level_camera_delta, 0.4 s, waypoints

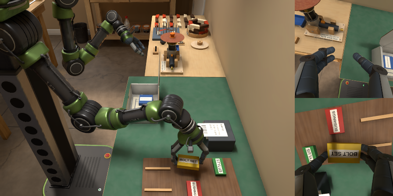R 133 735 519, -1 98 -19, -100 0 7, 75, tips 0 -46 145, 12 47 147, -12 45 147. L -52 639 1205, 65 76 0, 3 -3 -100, 45, tips 0 32 146, 12 -30 147, -12 -30 147. Base. Camera 813, -2 64 77, 100 3 0

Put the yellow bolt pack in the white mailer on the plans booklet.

R410480570500439500485t500510499i500490500m500492500 L500500500500500500499t500500500i500501500m500501500 B500500500
